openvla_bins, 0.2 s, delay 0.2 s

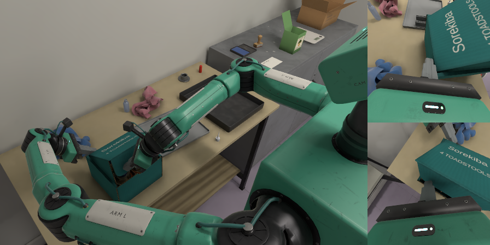R -184 145 897, -63 55 55, 8 -66 75, 0. L -343 108 1032, 62 21 75, 53 60 -60, 0. Base. Camera 906, 4 -74 -68

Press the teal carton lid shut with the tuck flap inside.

128 131 130 128 128 128 0 128 128 128 128 128 128 0 128 128 128
